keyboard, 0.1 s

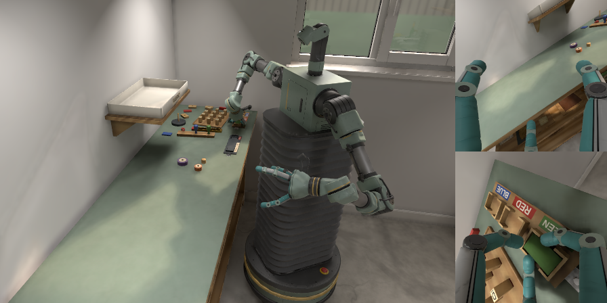R 86 853 1957, 18 73 66, -16 68 -71, 30, tips 0 -21 132, 23 11 132, -22 8 130. L 145 635 949, -89 18 43, 43 -4 90, 142, tips 0 82 147, 71 -41 147, -71 -41 147. Base. Camera 875, 1 48 88, 100 -2 0

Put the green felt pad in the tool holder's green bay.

R> x3
